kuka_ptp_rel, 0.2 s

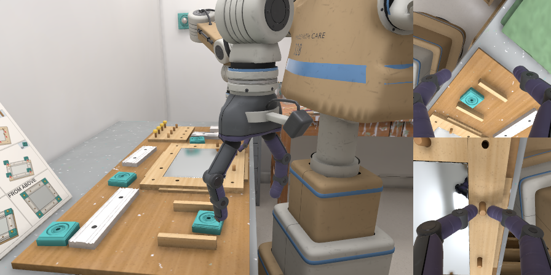R joints 92 16 -115 129 -70 -14 37, 244 -163 57, 0 0 -100, -96 29 0, 11, tips 0 -14 145, 0 14 146. L joints 118 51 -120 114 -75 12 -6, 356 349 170, 0 0 -100, 91 41 0, 80, tips 0 48 146, 0 -48 146. Torso joints 527. Base. Camera 465 691 374, -14 -94 -30, -99 16 -3

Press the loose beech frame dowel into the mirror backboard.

R: PTP_REL {A1 1.44, A2 0.36, A3 0.99, A4 1.37, A5 -0.61, A6 1.48, A7 1.07}
R: GRIP(14.0)
R: SET_thumb({thumb_x 0.0, thumb_y -2.1, thumb_z 1.0})
R: SET_index({index_x 0.0, index_y 0.8, index_z 1.0})
L: GRIP(80.1)
